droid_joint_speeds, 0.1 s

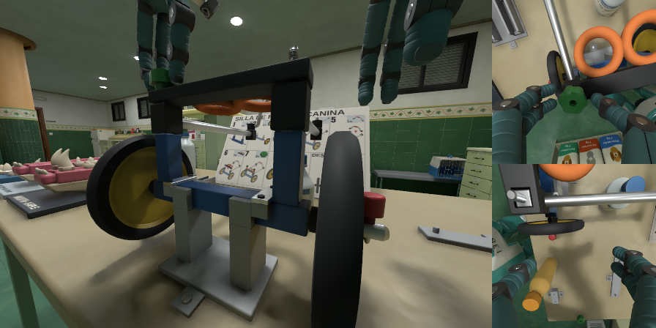R joints 117 74 -68 122 -59 97 -67, 339 -167 1133, 0 1 -100, 81 -58 0, 102, tips 0 -60 145, 12 59 147, -12 59 147. L joints 124 49 -76 90 -64 99 -74, 444 59 1158, 1 1 -100, -81 -58 -2, 46, tips 0 32 146, 12 -31 147, -12 -31 147. Torso joints 466. Base. Head -8 9. Camera 199 -13 1074, 98 -14 -15, -14 -99 0

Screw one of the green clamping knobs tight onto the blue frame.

[-0.02, -0.01, -0.01, 0.00, -0.01, -0.01, 0.00, 0.19, 0.000, 0.000, 0.000, 0.000, 0.000, 0.000, 0.000, 0.000, 0.000, 0.23, 0.01, -0.40, -0.05, 0.22, -0.20, 1.93, 0.64, 0.000, 0.000, 0.000, 0.000, 0.000, 0.000, 0.000, 0.000, 0.000, 0.004, 0.000, 0.000, 0.00, 0.00, 0.00]
